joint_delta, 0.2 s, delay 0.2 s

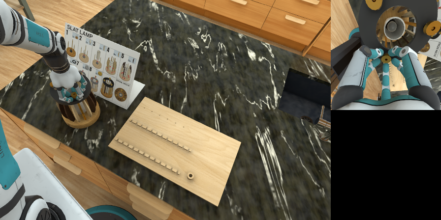R joints -49 29 109 -1 42 99, 398 381 232, 1 -1 -100, 65 -76 1, 30, tips 0 -23 147, 22 -7 147, 13 19 147, -13 19 147, -22 -7 147. Torso joints 913. Base. Camera 205 -214 954, 45 32 -83, 66 -75 7

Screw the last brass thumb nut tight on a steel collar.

R502500501506496002499t500501500i500500500m500500500r500500500l500500500 B500500500
